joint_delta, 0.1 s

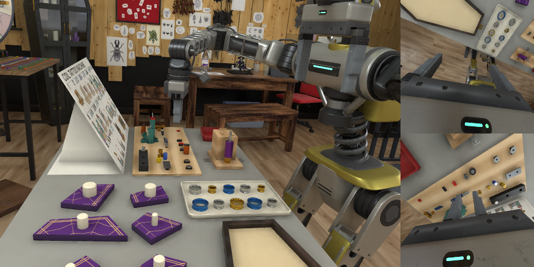R joints 107 54 -109 106 -82 82 76, 433 -245 117, 0 1 -100, 44 90 1, 25. L joints 131 61 -95 114 122 -109 59, 328 251 319, 0 0 -100, 0 -100 0, 110. Torso joints 401. Base. Camera 728 706 383, -35 -89 -30, -94 35 7

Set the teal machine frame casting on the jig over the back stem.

R491503497437500502616500 B500500500
